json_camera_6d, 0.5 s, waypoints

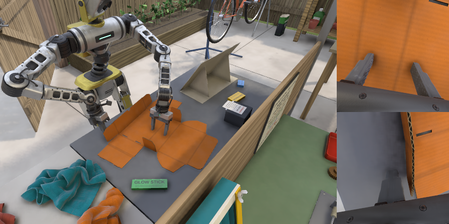R -327 106 1165, 24 83 50, 82 10 -56, 0. L -49 98 1197, -13 88 46, -85 -34 40, 69. Base. Camera 1659, 0 -77 -64
{"right": {"position": [-0.327, 0.106, 1.165], "rotation": [0.518, -0.543, 0.661, 0.821, 0.096, -0.563], "gripper": 0.000}, "left": {"position": [-0.049, 0.098, 1.197], "rotation": [-0.508, 0.339, -0.792, -0.851, -0.336, 0.402], "gripper": 0.069}, "base": [0.000, 0.000, 0.000]}

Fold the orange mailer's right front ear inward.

{"right": {"position": [-0.253, 0.119, 1.136], "rotation": [0.518, -0.546, 0.658, 0.809, 0.066, -0.583], "gripper": 0.000}, "left": {"position": [-0.052, 0.109, 1.208], "rotation": [-0.511, 0.341, -0.789, -0.850, -0.337, 0.404], "gripper": 0.070}, "base": [0.000, 0.000, 0.000]}
